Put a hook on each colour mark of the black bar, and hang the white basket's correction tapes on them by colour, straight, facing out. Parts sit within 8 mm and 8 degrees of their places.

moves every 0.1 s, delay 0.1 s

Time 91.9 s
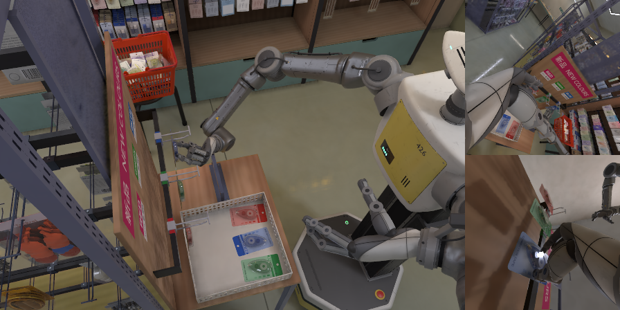C555 R455737420418444486529481406025t514521634i516578635m507548568r489547560e538713497 L550647326456519588579462548103t509510633i525388635m506387635r489387631e614693243

R501502500t498512498
Rt498512498
Rt498512498i502488498
Rt498512498
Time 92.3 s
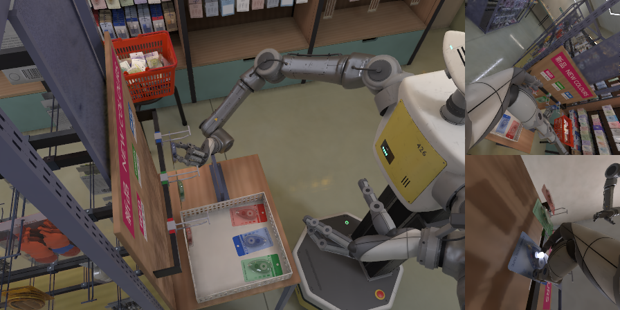C555 R455738420418444487528481406025t514521634i516578635m507548568r489547560e538714497 L550647326456519588579463548103t509510633i525388635m506387635r489387631e614693243

Rt498509498i501491498
Rt499503500i500497500
Rt500499500i499500500
Ri500501500
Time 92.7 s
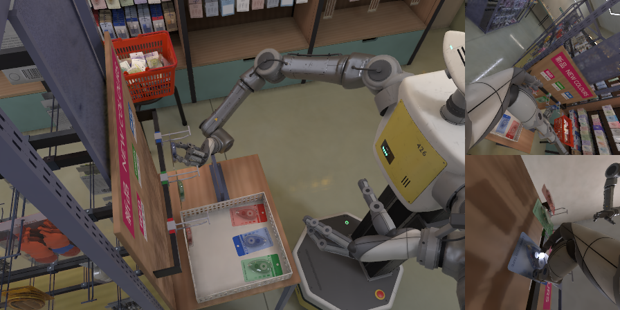C555 R455738420418444487528481406027t514521634i516578636m507548568r489547560e538714497 L550647326456519588579462548103t509510633i525388635m506387635r489387631e614693243

Rt500499500
Ri501501500
Rt499497500i500503500
R501499500t499494500i500508500m500499504r500499503
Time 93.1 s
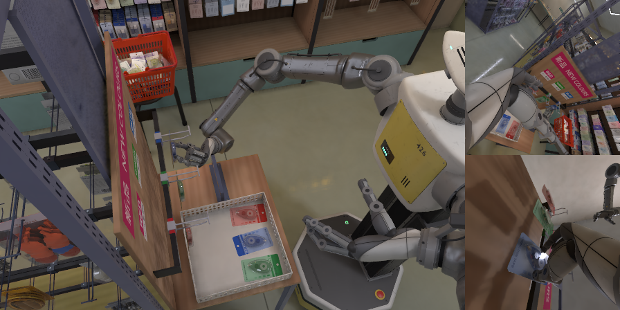C555 R455738420418444487528481406029t513519634i516580636m507548568r489547560e538714497 L550647326456519588579462548103t509510633i525388635m506387635r489387631e614693243

Rt499495500i500507500m500499506r500497506
Rt500498500i500504500m500500506r500497507
Rm500500507r500498507
Rm500500506r500499505
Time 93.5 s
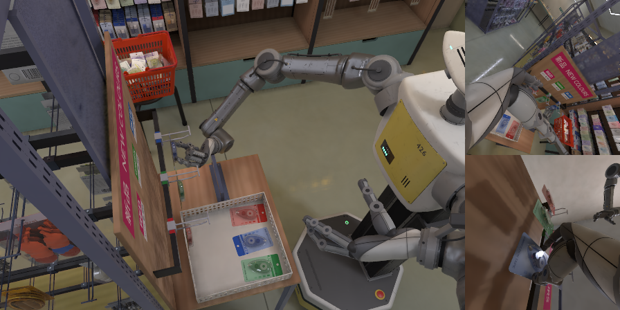C555 R455738420418444487528481406037t513514634i516587636m507548574r489544567e538714497 L550647326456519588579462548103t509510633i525388635m506387635r489387631e614693243

R502499501m500499505
R509499502r500500502
R516499504m500500501
R522499505
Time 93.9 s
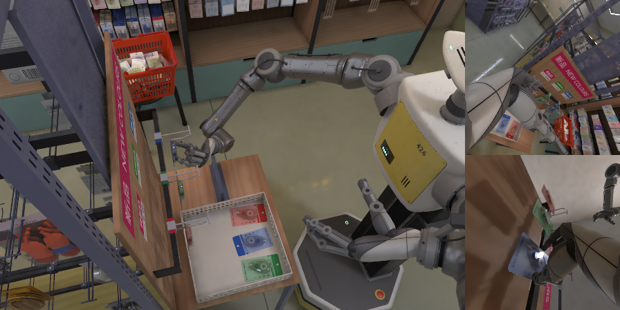C555 R457738420418444487528481406036t513515634i516587636m507547580r489543571e539714499 L550647326456519588579462548103t509510633i525388635m506387635r489387631e614693243

R525500504500499499500
R525505499502499494500
R524511491503500490500
R526517484504500486500
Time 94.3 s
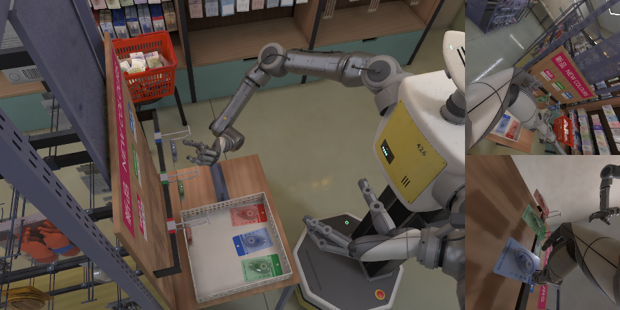C555 R467740421415450486527481406036t513515634i516587636m507547580r489543571e543712505 L550647326456519588579463548103t509510633i525388635m506387635r489387631e614693243

R530521480504499483500e504499505
R531523478504499482500
R530524477505499482500
R530525476505499482500
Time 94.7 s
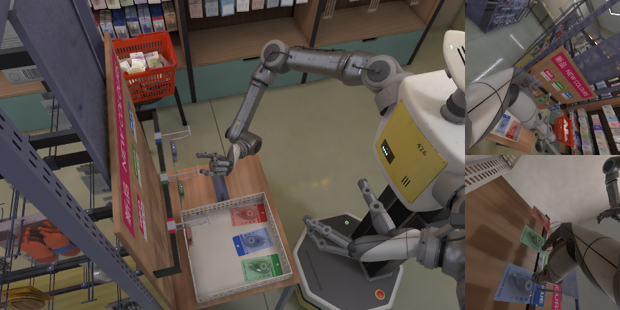C555 R479751412405474484522480404036t513515634i516587636m507547580r489543571e545713507 L550647326456519588579462548103t509510633i525388635m506387635r489387631e614693243

R530525477504498482500
R529525477504498481500
R528524477504499481500e499510493
R528524477504499481500e498511491
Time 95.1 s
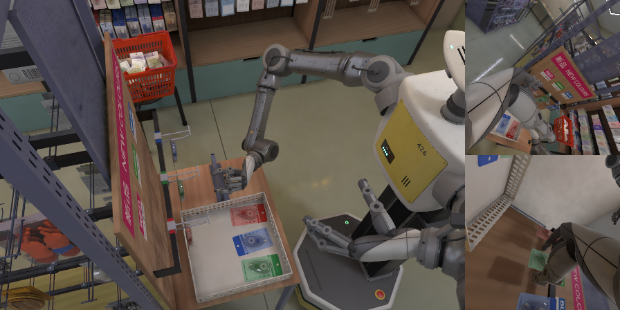C555 R491764401402502481518481404036t513515634i516587636m507547580r489543571e546718506 L550647326456519588579462548103t509510633i525388635m506387635r489387631e614693243

R527524478504498482500e498511490
R527524479504498482500e497510489
R526522481504499481500
R524521482504499481500
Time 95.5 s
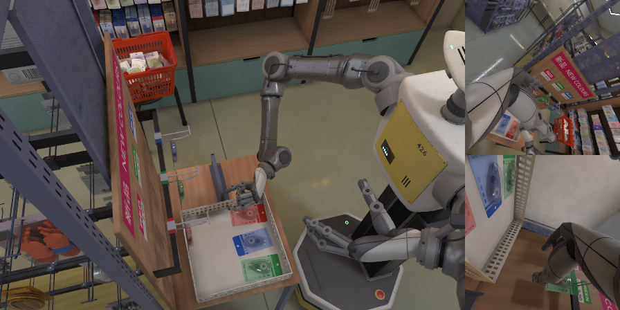C555 R503777390408534481514482403036t513515634i516587636m507547580r489543571e545723501 L550647326456519588579462548103t509510633i525388635m506387635r489387631e614693243

R523520483505499482500
R522519482505499482500e488500483
R521519483505498481500e486497480
R520519482506498481500e485496478
